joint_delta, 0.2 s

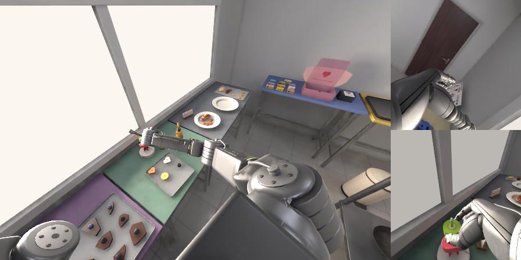R joints 46 25 -51 70 5 -55 113, 706 -190 136, 52 38 -76, 59 -81 0, 15, tips 13 20 104, 12 59 105, 5 37 53, -8 35 47, -18 35 43. L joints 56 -13 33 137 109 71 -110, 359 506 537, 68 70 -22, 72 -69 5, 81, tips 13 10 103, 18 -89 104, 3 -90 105, -11 -90 102, -24 -88 86. Torso joints 765. Base. Head -42 43. Camera 113 -56 691, 54 -49 -68, -68 -74 0

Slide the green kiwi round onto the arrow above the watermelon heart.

R491484487452479541522485t502532487i505469487m500500500r500500500l500500500 L500500499498499500501500 B500500500
